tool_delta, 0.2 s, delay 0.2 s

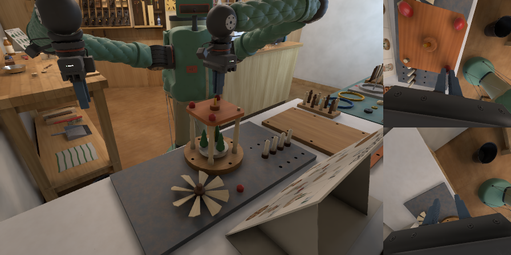R -291 217 527, 0 100 0, -32 0 95, 35. L 84 249 681, 0 100 0, -55 0 83, 8. Camera 1287, -1 50 87, 100 2 0

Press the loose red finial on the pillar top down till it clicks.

R500500500500500500500 L499500512500500500501
